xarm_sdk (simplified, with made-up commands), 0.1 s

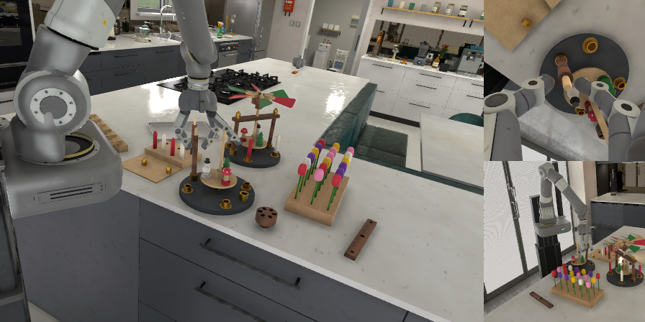R 458 160 147, 6 -1 -100, 96 -28 6, 28, tips 0 -27 176, 30 122 159, 0 25 178, -30 124 157. Base. Camera -23 -698 569, 56 71 -43, 82 -56 14
arm.set_servo_cartesian([458.2, 159.6, 147.2, 176.6, -0.3, 73.6])
arm.set_gripper_position(157)
arm.move_thumb(0.0, -26.8, 176.0)
arm.move_index(30.3, 122.2, 159.3)
arm.move_middle(0.0, 24.7, 178.2)
arm.move_ring(-30.3, 124.4, 157.1)
base.move(0.0, 0.0, 0.0)

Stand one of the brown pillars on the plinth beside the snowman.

arm.set_servo_cartesian([458.2, 159.9, 166.7, 176.5, -0.3, 73.6])
arm.set_gripper_position(161)
arm.move_thumb(0.0, -26.8, 175.7)
arm.move_index(30.3, 125.7, 155.8)
arm.move_middle(0.0, 24.8, 178.1)
arm.move_ring(-30.3, 124.8, 157.0)
